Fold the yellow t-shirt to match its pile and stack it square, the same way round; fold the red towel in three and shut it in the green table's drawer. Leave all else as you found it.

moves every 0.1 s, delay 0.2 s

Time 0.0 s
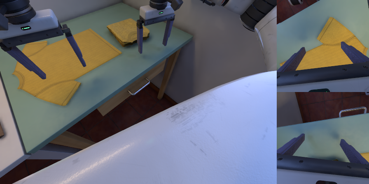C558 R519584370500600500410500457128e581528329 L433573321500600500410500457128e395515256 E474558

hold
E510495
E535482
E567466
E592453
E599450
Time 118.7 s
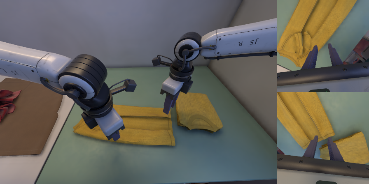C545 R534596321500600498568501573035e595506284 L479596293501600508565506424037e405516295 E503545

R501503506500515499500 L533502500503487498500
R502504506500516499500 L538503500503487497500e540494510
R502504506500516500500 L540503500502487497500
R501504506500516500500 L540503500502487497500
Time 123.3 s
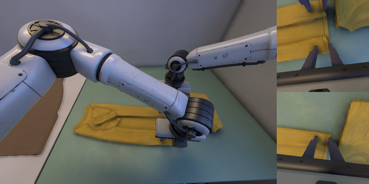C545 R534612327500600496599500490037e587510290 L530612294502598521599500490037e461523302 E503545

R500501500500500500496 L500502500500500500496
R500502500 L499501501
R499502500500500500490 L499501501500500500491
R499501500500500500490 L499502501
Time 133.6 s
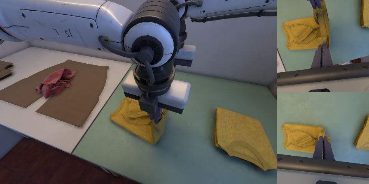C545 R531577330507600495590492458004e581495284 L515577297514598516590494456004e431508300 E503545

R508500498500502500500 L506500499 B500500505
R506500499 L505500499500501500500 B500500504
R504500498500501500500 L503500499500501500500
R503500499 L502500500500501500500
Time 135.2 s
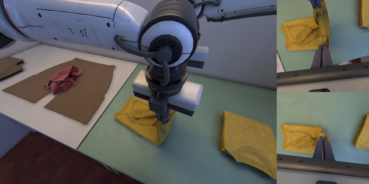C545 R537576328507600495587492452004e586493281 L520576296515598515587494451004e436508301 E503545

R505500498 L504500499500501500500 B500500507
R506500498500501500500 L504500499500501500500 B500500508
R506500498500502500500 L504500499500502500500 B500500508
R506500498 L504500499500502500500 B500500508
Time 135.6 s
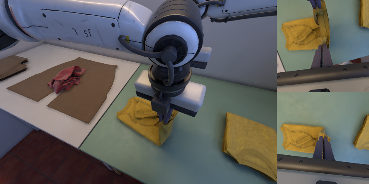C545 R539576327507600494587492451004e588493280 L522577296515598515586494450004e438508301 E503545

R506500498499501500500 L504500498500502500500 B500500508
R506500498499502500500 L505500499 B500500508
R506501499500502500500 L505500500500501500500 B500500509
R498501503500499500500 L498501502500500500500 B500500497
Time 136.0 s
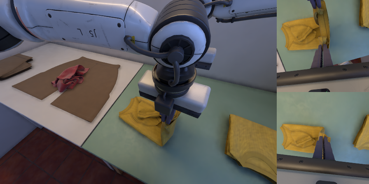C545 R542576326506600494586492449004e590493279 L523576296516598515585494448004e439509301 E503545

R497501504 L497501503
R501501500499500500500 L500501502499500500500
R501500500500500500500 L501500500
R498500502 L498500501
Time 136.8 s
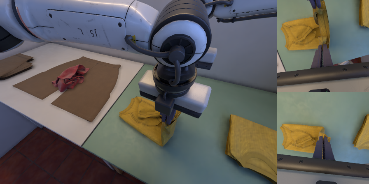C545 R542576326506600494585491449004e591493279 L523576295516598514585494447004e439509301 E503545

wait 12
R499500501 L500500501 B500500498
B500500497
B500500501
R499500500501499500500 L499500500500499500500
hold
R500501501500500500500
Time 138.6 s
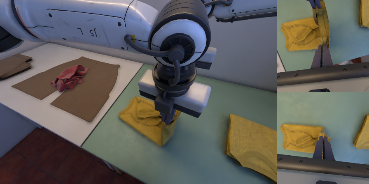C545 R542576326506600494586492449004e590493279 L523576296516598514585494447004e439509301 E503545

L500501501
R497502503 L496502503499500499500
R493504505500500499500 L492504505499501497500
R490505506500500498500 L490505506499501497500
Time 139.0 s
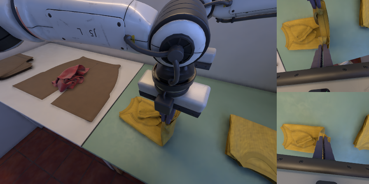C545 R542576326506600494586492449004e590493280 L523577296516598514585494448004e438509301 E503545

R489506507501500498500 L489506506498500497500
R488507509 L488507507498500496500
R487509509501501499500 L486509508498501496500
R486510509501501498500 L486510509498501496500
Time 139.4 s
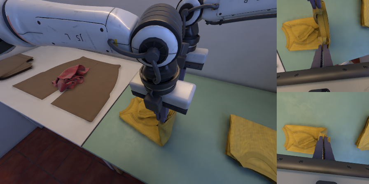C545 R538578329508600495585490449004e585494282 L519578298520597513584490447004e432512302 E503545

R486510510501500498500 L485510510497500496500
R485512511500500498500 L484511510497500496500
R484513511 L484513510498500496500
R483515511501500499500 L484515510498501496500
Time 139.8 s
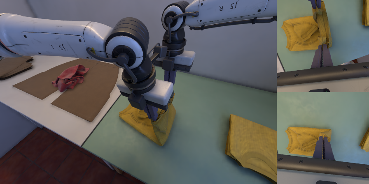C545 R532582332511599496585489448004e578496286 L513582302526596509583483447004e420518301 E503545

R482516511501500499500 L483516511498501497500
R483517511500500498500 L483517511498500497500
R484517511 L483517510498500497500
R484517510501499499500 L484517510498501497500
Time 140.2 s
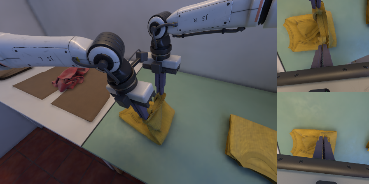C545 R525588337513599496584487448004e569501291 L506588306532595506582476447004e409525299 E503545

R485516509501499499500 L486516510498501497500
R487515508501500499500 L487515509498500497500
R488514508 L488514508498500497500
R489513508500500499500 L489513507
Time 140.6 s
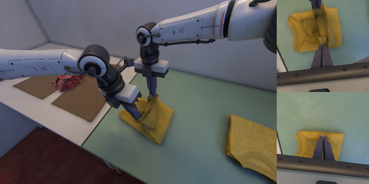C545 R517596341515599496584485448004e558509295 L498596311537593503580470448004e399533294 E503545

R490513507 L490512507499500498500
R491512506501499499500 L491511507499500498500
R492510505 L492510505499500498500
R493509505e493512502 L493509504499500498500
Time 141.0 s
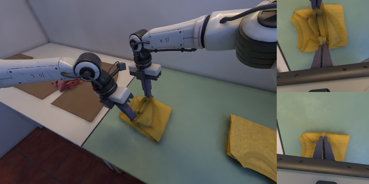C545 R513601344516599496584484448004e553514296 L494601314540592501579467448004e395536292 E503545

R494508504e495513503 L495507504
L498504503499500499500
hold
hold
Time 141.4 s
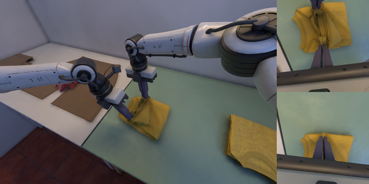C545 R509605346517598496584484449004e549519297 L491605316542591500578464449004e392539290 E503545

L500501500
hold
hold
R499501503 L499500502 B499500499
R498501506 L498500505 B495500495
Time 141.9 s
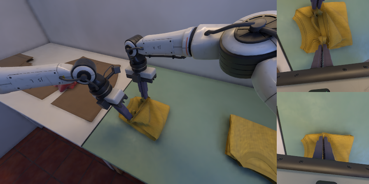C545 R509605346517599497584484449004e549519297 L491605316543591499578463449004e392539290 E503545

R497500508 L498500508 B492500492
R498499508 L499499507 B491500491
R498500507500499499500 L499499506500499500500 B493500493
R496501504 L497500503 B496500497
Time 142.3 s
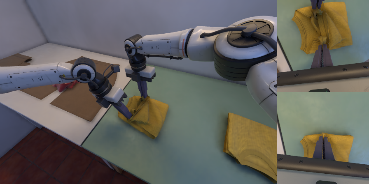C545 R508605349517599496584484449004e546522296 L490605318542591499578463449004e392539290 E503545

R495500501500499500500 L496500501500499500500
R495500500501499500500 L496500500500499500500
R497500500500499500500
R498500500 L499500500
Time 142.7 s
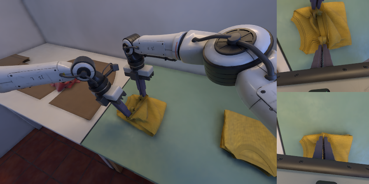C545 R507605350517598496585483450004e544524297 L489605319542591500578463450004e392539289 E503545

hold
R500500500
hold
hold
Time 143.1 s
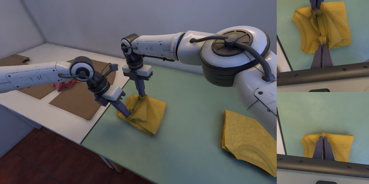C545 R506605350517598497585483450004e542524296 L488605319542591500579463450004e391539289 E503545

R500500500
R500500500500500500510 L500500500500500500508
R499500500500500501508 L499500500501500501500
R498500501500500501520 L499500501501500502520
R498500501500500501500 L498500501501500503500
R497500501500500502512 L497500502501500503522
R496500503501500503500 L496500503502500503500
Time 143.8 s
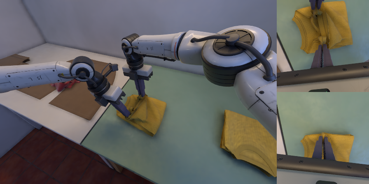C545 R506605350516599497585484450014e543524296 L488605319541591501579465450004e391539289 E503545

R494501504502500503516 L494500504502500503500
R493501504502500503500 L493500504502500504500
R491501505502500503500 L491501505502499504500
R489501506503500504500 L490502506503499505500
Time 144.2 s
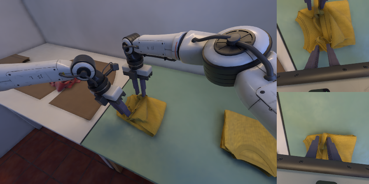C545 R504605351512599498586488450028e543524297 L486605321537593503581470449026e392538290 E503545

R487502507504500505500 L487502507504499505503
R486502508504500506500 L486502508504499505503
R485502509503500506500 L485502508504499506503
R485502509503500505500 L485502509504500506503
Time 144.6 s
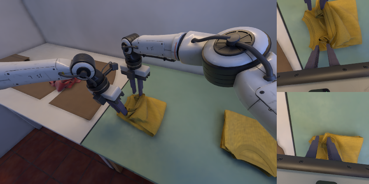C545 R499606354507600503586496449028e543524297 L481606323530595508583478449026e392536289 E503545

R487502508504500505500 L487502508504500505500
R490501506504500505500 L489501506503499505500
R493500505503499505500 L492499505503499505500
R494498503502499503500 L495498503503499504500
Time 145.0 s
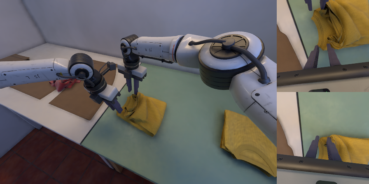C545 R493607357498600508586505450028e542526297 L475607327522597514585488449029e391535289 E503545

R496494502502500501503 L496495502502499503503
R497490502501500501500 L497491502502500503500
R498488502501500501505 L497488502502500503500
R499486501 L498486501502500503500
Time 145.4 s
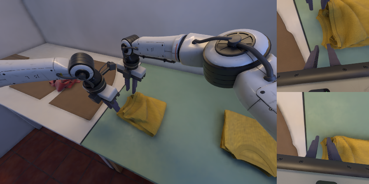C545 R490606359494599512586511451028e544525297 L472606329516597518586495450029e392534289 E503545

R499483500501500501500 L498483501502500503500
R499481500 L499481501502499503500
R499485500500500501500 L500484500
R499492500 L500492500500500501500
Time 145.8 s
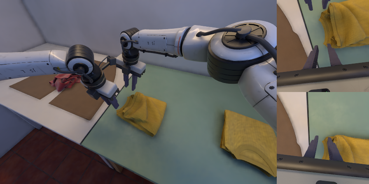C545 R489599360492599513586513451033e545521296 L471599329511597521586501449032e393530290 E503545

L499499500500500501503
Le501495500
hold
hold
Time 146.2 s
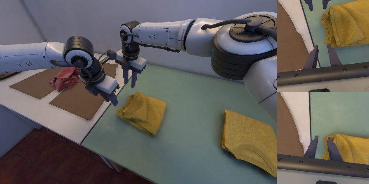C545 R489595360492599513586514451033e545519296 L471595329509597522587504450032e394528290 E503545

hold
hold
R507499497 L507499496
R513498493 L514498493
R518497491499500501500 L519497491501499501500
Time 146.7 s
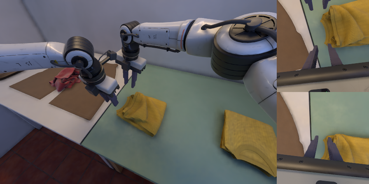C545 R489595359492599513586514451033e547519296 L471595329509597522587504450035e395527291 E503545

R519498489 L520497490
R520498488499499501500 L521498489
R521498487 L523498488501499501500
R523499486498499500500 L525498487
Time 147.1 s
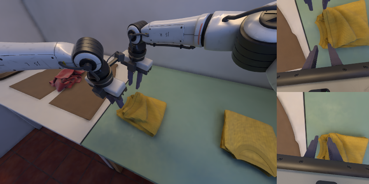C545 R497594355491599512586514451033e559513296 L479594325508597523587505451035e402525295 E503545

R524499486498499500500 L526498487501499501500
R524499486498499501500 L526499487
R525500486 L527500487500499501500
R525501486499499500500 L527500487500499502500
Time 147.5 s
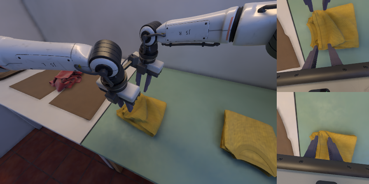C545 R507594349490599511587514452033e571509294 L491593319506597525588507453035e413523300 E503545

R524501486498499500500 L526500487501499502500
R523504486498499500500 L525503487501499501500
R522508486499499500500 L524507488500499502500e531499505
R520511488499499500500 L523511489e532499503
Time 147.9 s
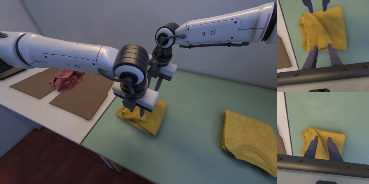C545 R517594343489599509587514453033e580508291 L501593314503597526588510454035e424522303 E503545

R519512489 L521513490500499502500e530502502
R517514489499499501500 L518514491e525508502
R515514491 L517514492500500501500e523508501
R513513492 L515513493500499501500
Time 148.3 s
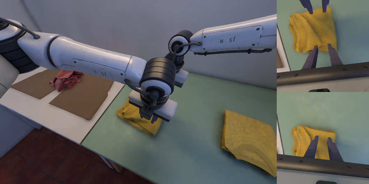C545 R527599337488599508588514454033e592509287 L512599308499597526589513455035e441524305 E503545

R511511493 L513511494500499501500
R507506496 L507506497
R502502499499500500500 L502502499
hold
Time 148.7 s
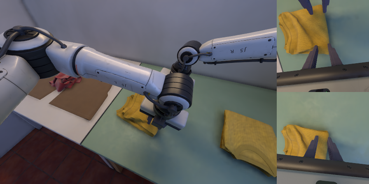C545 R532604334487599507588515454033e596510286 L518604306497597526589514456035e448526305 E503545

hold
hold
hold
R500499499
hold
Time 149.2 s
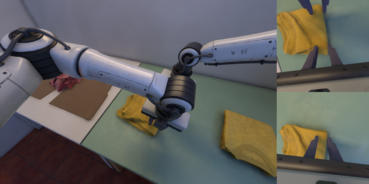C545 R533605334487599506588514454033e596511286 L519604305497597526589514456035e448526305 E503545

hold
hold
R499503500500500500503 L500503500
R499507499 L499507499
R500510499 L499510499
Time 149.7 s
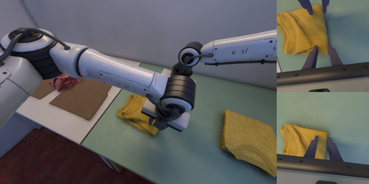C545 R533605334487599506588514454033e596510286 L519604305497597526589514456035e448526305 E503545

R500511499 L499511498500500501500
R500511499 L499511498
R500511499 L499510499
R500510499 L499510499
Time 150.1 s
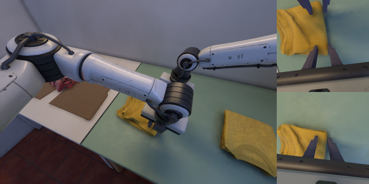C545 R532609333487599506588514454036e596512287 L518609305496597526589515456035e449528305 E503545

R500508499 L499508499
R500504500 L500504499
R500501500500500499497
R500501500500500499509
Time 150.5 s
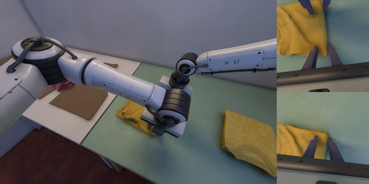C545 R532613333487599506588514454036e595514287 L518612304496597526589515456035e449530305 E503545

hold
hold
R500500500500500500494 L500501500499501500490
R500500500500500500490 L500500500499500500490
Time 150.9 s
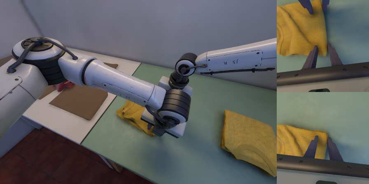C545 R532613333488599507588514454035e595514288 L518612304496597526589515456035e450530305 E503545

R500500500500500500490 L500500500500500500490
R500500500500500500490
R500501500500500500504 L500500500500500500496
L500500500500500500504
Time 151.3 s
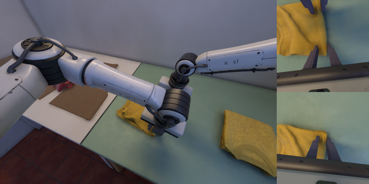C545 R532613333488599507588514454025e595514288 L518612304496597526588515456025e449530305 E503545

R501501500
R501500500500500500497 L500501501500500500492
R500500500
L500500500
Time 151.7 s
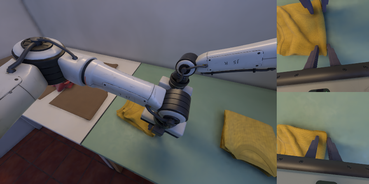C545 R533613333488599507588514454029e595514288 L518612304496597526588515456029e449530305 E503545

R500501500500500500492
hold
R500501500
R500501500499500500495 L500501500500500500496
hold
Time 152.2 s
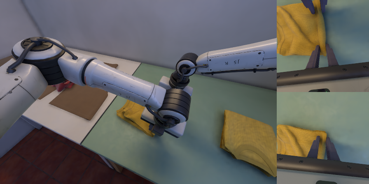C545 R533613333488599507588514455022e595514287 L518612304496597526588515456021e449530305 E503545

R500501500
L500500500
R500501500500500500494 L500500500500500500494
hold
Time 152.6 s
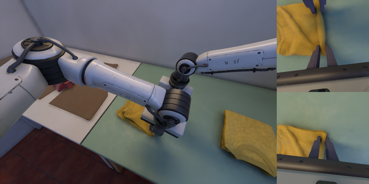C545 R532612333487599506588514454018e595514288 L518612304496597526588515456018e450530305 E503545

R500501500
hold
R500501500500500499493 L500500500500500500493
R500501500500500499493 L500500500500500500493
L500501500499500500495
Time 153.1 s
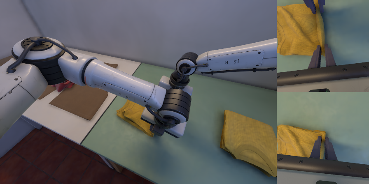C545 R532612333488599507588514454008e595514288 L518612304496596526588515456009e450530305 E503545

L500501501499500500495
L500501501500500500495
hold
hold
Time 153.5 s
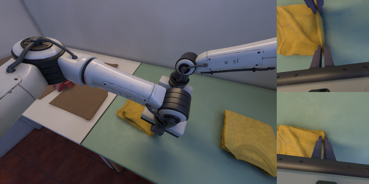C545 R532612333488599507588514454008e595514288 L518612304496597525588515455008e449530305 E503545

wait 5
R500501500 L499501500
R500496500e501497500 L499497500e499495500
R500489500e501490500 L500489501e500488500
R500482501e501482500 L500482500e500482500
R500476501e501477499 L500476500e499477500
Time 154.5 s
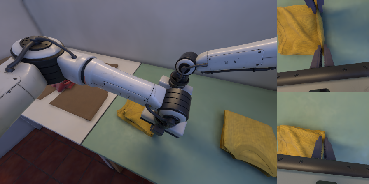C545 R532612333488599506588513454008e595515287 L518612304496597526588515455007e449531305 E503545

R500474500e501476499 L500474500e499476500
R500475500e501477499 L500475500e500477500
R500478500e501478499 L500478500e500478500
R500480500e500479500 L500480500e500480500
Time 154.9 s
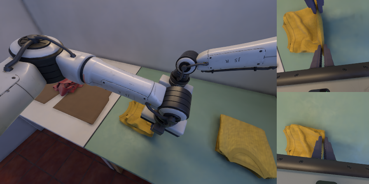C545 R532611333488599506588513454008e595515287 L518610304496597526588515455007e449531305 E503545

R500480500e500479500 L500480500e500479500
R500481500e500480500 L500481500e500479500
R500485500e500482501 L500485500e501483500
R500492500e500488501 L500492500e501490500
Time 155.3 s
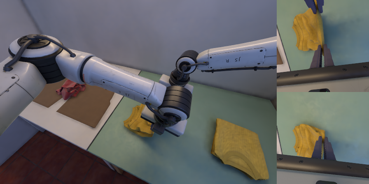C545 R532611333488599506588513454008e595513287 L518610304496597526588515456007e449529305 E503545

Re500496500
hold
hold
hold
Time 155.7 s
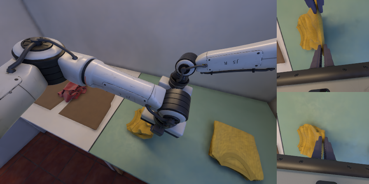C545 R532612333488599506588513454008e595514288 L518612304496597525588515456007e449530305 E503545

hold
R498492502 L498492501500500499500
R495484503 L496485502
R494480503499500499500 L494481502499500498500
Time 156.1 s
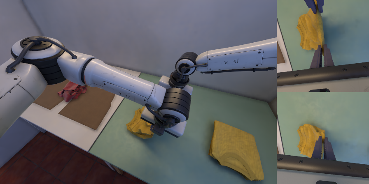C545 R532612333488599506588513454008e595514287 L518611304496597526588515456007e449530305 E503545

R494480503499499498500 L494480502
R495479503499499498500 L495479502499500498500
R496477503499500498500 L496478502499500498500
R497477502 L496477503499500498500
